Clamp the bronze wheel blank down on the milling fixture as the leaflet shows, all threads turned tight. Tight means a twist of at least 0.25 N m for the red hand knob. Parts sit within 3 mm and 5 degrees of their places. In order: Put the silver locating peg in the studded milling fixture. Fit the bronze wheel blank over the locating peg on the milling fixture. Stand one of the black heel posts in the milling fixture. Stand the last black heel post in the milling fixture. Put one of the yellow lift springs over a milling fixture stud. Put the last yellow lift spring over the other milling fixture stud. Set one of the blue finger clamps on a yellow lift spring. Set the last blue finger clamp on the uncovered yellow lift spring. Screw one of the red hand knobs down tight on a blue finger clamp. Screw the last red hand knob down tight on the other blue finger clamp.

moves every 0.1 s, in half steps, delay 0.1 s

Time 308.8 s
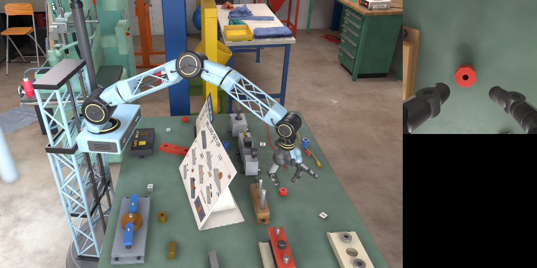C532 R585755562505600502597494523052t500461676i530618663m500536678r470625657e488640612

hold
R498500501
R498506501500498500500
R493526503500484500500
R488548502500472500500t500501500m500499500
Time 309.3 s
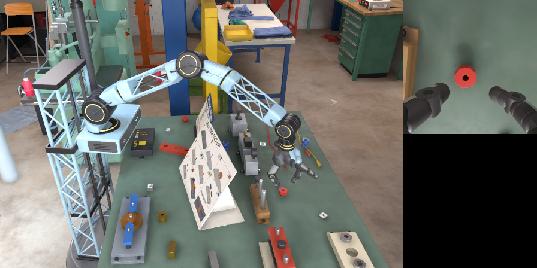C532 R584758562506600502596494529052t500461676i530619662m500536678r470625657e488640612

R491556504500476500500t500505500m500495500
R496548501
R499534503t500505500m500496500
R498524501500500500500t500505500m500496500
R499512498t500505500m500496500
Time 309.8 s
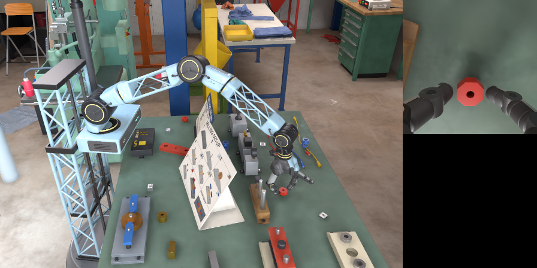C532 R583768562505600502593494536041t500466676i530619662m500531678r470625657e489644610

Rt500505500m500496500
Rt500505500m500496500
R500498500t500502499m500496499
R500496500t500507498i500503498m500488497r500496503
R500490500t500512496i500499501m500480493r500492506
R500476500t500513496i500494504m500479493r500492506
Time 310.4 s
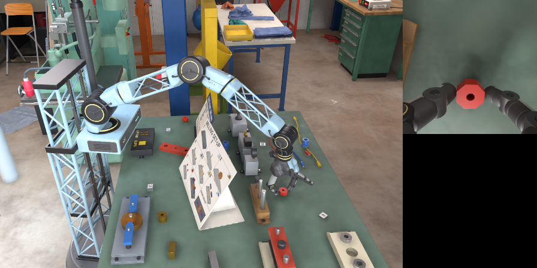C532 R583768562505600502593494536034t500470676i530620661m500527678r470621660e489644609

R500462500t500515496i500491507m500478493r500492506
R498456501i500492506m500479493r500492506
R498460501i500492505r500492505e493482509
R500474500i500495504r500492505
Ri500495503r500492505
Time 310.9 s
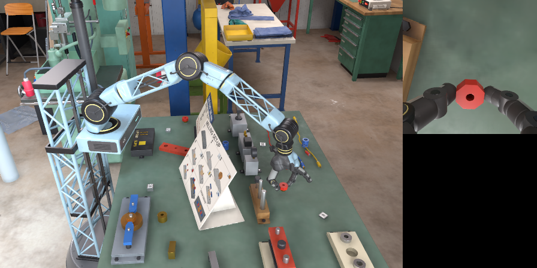C532 R583759562506600502593494536033t500471676i530608670m500527677r470610668e487639611

Ri500495503r500492505
Ri500497502r500492505
Ri500497502r500491504
R498486501
R494462500500498500500i500499500r500495502
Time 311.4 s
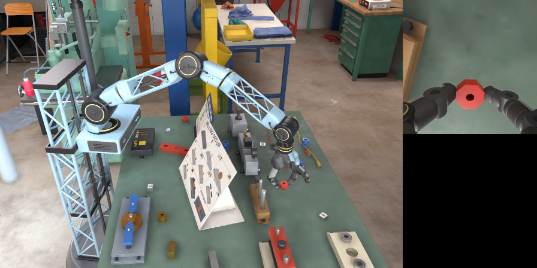C532 R583759562506600502593494536033t500471676i530604673m500527677r470597675e487639611

R485432501500496500500
R474408499500492500500
R465396498500492500500i500497501
R454390496500490500500
R445392495501490502500i500495502e448424515
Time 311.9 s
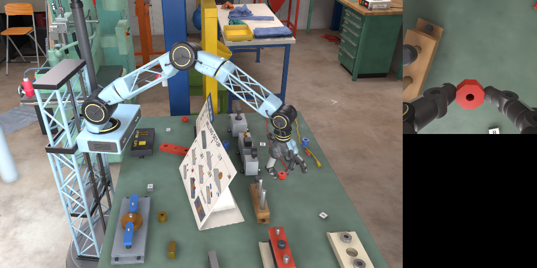C532 R576737562506600503591494542033t500471676i530600674m500527677r470594676e478623612

R438394493501490502500i500495502e444424515
R431400494499490503500
R426404491498490501500
R417412489501490502500
R410418487501488502500
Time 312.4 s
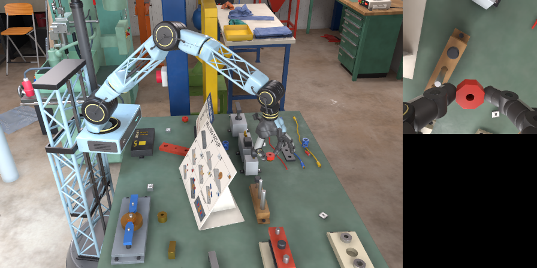C532 R561714560506600502587494549033t500471676i530596676m500527677r470594676e461604615

R404426483501488502500
R399434482499486503500
R393444482499486503500
R390456479499486503500
R385466477501486502500
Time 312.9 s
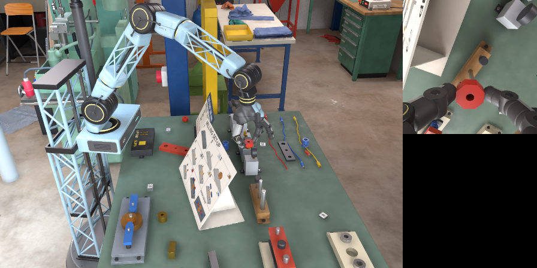C532 R537698557506600502581494559033t500471676i530596676m500527677r470594676e440588616

R382476476501486502500e419458505
R380488477501486502500e422462508
R380498477499486503500
R382508476499486503500
R381518474501486502500
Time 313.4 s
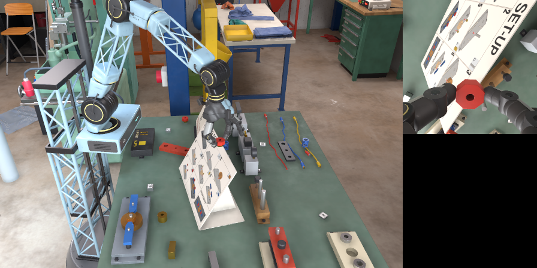C532 R507694551505600503573494568033t500471676i530596676m500527677r470594676e420578617

R384526475500486500500
R386532475498486501500
R388538476499486503500
R391546477499486503500
R393552478501488502500
